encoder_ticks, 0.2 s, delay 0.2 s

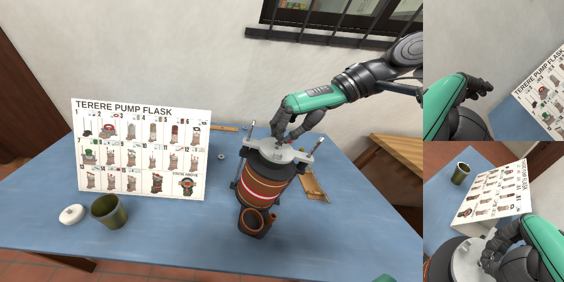R joints 95 102 -60 124 128 -73 -39, 388 -300 264, 6 6 -100, 46 88 8, 0, tips 16 40 124, 24 53 125, 6 54 125, -10 42 60, -21 40 54. L joints 77 75 0 99 106 -96 -7, 431 371 471, 30 -21 -93, -76 54 -36, 96, tips 15 12 123, 21 -106 124, 4 -106 125, -13 -107 122, -28 -104 102. Torso joints 160. Base. Head -19 27. Camera 190 -29 469, 71 -29 -64, -31 -95 8
3129,3207,1366,3454,3507,1221,1606,0,16,40,124,24,53,125,6,54,125,-10,42,60,-21,40,54,2922,2899,2044,3178,3251,951,1974,96,15,12,123,21,-106,124,4,-106,125,-13,-107,122,-28,-104,102,160,0,0,2048,1835,2357

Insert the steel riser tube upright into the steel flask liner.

3117,3221,1349,3464,3504,1244,1588,0,16,44,123,24,52,124,6,51,124,-10,41,60,-21,40,54,2923,2899,2043,3178,3251,951,1974,96,15,12,123,21,-106,124,4,-106,125,-13,-107,122,-28,-104,102,160,0,0,2048,1835,2357
